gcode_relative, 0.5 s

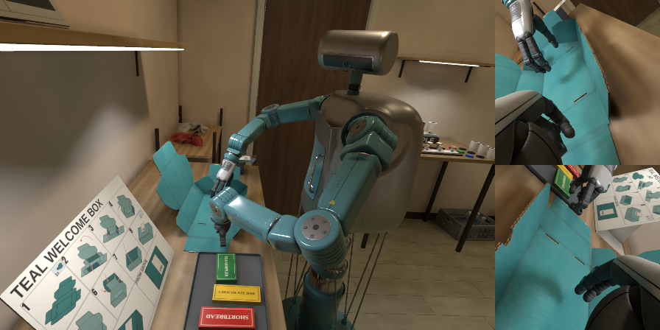R 467 -87 55, 16 -5 -99, 32 95 0, 83, tips 15 -2 124, 21 95 125, 5 96 125. L 424 187 35, 3 1 -100, -28 96 0, 27, tips 16 -18 107, 16 -76 109, 6 -44 74. Base. Camera 325 945 611, 4 -93 -38, -99 -7 7

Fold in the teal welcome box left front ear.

T1 G91 G1 X17.6 Y1.4 Z-42.8 A0.0 B0.3 C-0.9 S82.8
T2 G91 G1 X-59.9 Y29.6 Z-9.0 A5.9 B-3.3 C-1.6 S29.2
T2 M100 (thumb) -0.4 6.1 0.4
T2 M100 (index) -0.1 -5.7 0.3
T2 M100 (middle) 0.0 -0.1 2.9
